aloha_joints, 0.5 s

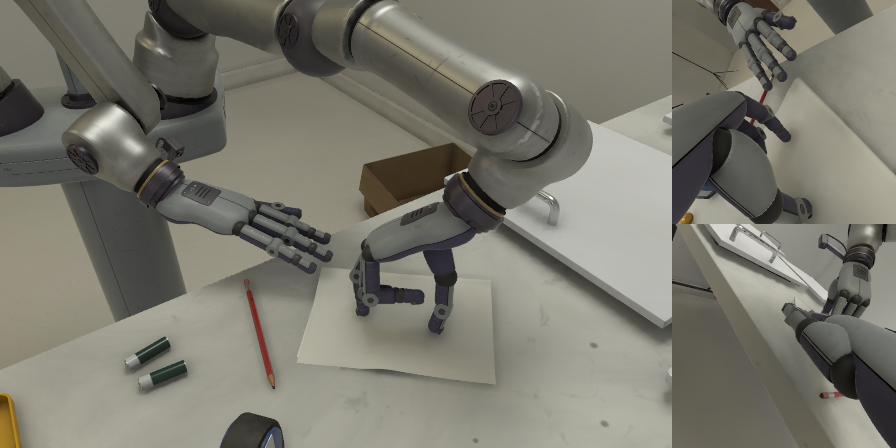R joints -49 69 106 -2 -31 -14, 410 269 728, 11 24 -96, 47 84 27, 34, tips 61 115 82, 34 160 104, 5 170 110, -22 161 105. L joints 25 71 19 17 102 -141, 568 424 759, 23 -12 -96, 41 91 -2, 40, tips 16 -8 137, 26 -94 138, 6 -36 99, -11 -30 89. Camera 1000 293 1222, -79 12 -60, 18 98 -4
[0.429, 1.237, 0.325, 0.299, 1.782, -2.468, 0.38, 0.016, -0.008, 0.137, 0.026, -0.094, 0.138, 0.006, -0.036, 0.099, -0.011, -0.030, 0.089, -0.851, 1.209, 1.856, -0.034, -0.548, -0.251, 0.32, 0.061, 0.115, 0.082, 0.034, 0.160, 0.104, 0.005, 0.170, 0.110, -0.022, 0.161, 0.105]

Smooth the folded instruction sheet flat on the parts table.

[0.433, 1.254, 0.304, 0.298, 1.787, -2.471, 0.38, 0.017, -0.008, 0.137, 0.027, -0.094, 0.138, 0.005, -0.037, 0.098, -0.011, -0.030, 0.088, -0.839, 1.304, 1.846, -0.055, -0.674, -0.251, 0.32, 0.061, 0.115, 0.081, 0.033, 0.159, 0.104, 0.005, 0.170, 0.110, -0.022, 0.161, 0.105]
